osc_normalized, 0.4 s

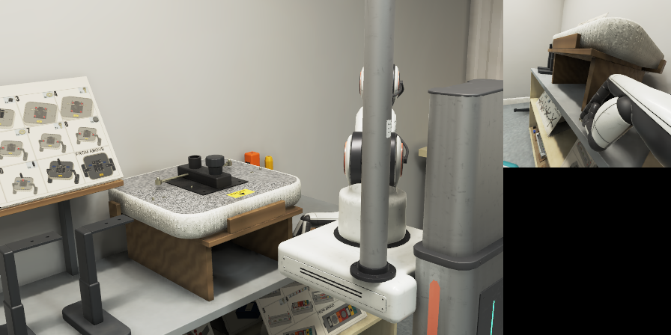R 405 -138 15, 1 65 -76, 69 55 48, 0, tips 30 63 114, 25 67 177, 9 62 106, -14 57 94, -32 55 85. Base. Camera -692 1026 748, 72 -64 -27, -67 -74 -3

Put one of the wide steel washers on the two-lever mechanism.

[0.001, -0.056, -0.009, 0.000, 0.000, 0.000, 1.00, 0.000, 0.000, 0.000, 0.000, 0.000, 0.000, 0.000, 0.000, 0.000, 0.000, 0.000, 0.000, 0.000, 0.000, 0.000, 0.000, 0.000, 0.000]
